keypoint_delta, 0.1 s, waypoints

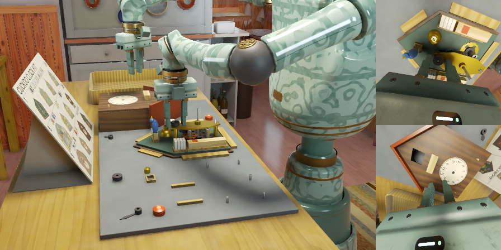R -173 301 1268, 0 100 0, -69 0 -73, 21. L -36 396 1039, 0 100 0, 96 0 27, 34. Base. Camera 475, 0 36 93, 100 1 0

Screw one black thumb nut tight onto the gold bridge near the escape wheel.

R500500500499499501499499500 L500499501485501523512500475 B500500500
